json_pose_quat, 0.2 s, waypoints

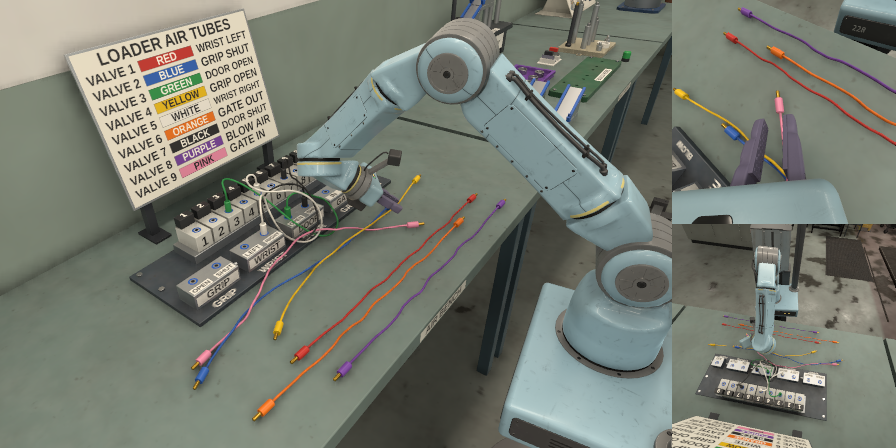R 490 -69 917, -62 -47 -63, -60 80 0, 19. Base. Camera 160 735 1472, 42 -71 -57, -87 -49 -3
{"arm": {"position": [0.490, -0.069, 0.917], "rotation": [0.407, 0.285, -0.857, 0.136], "gripper": 0.019}, "base": [0.000, 0.000, 0.000]}

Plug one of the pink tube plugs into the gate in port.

{"arm": {"position": [0.487, -0.072, 0.906], "rotation": [0.415, 0.288, -0.851, 0.142]}}
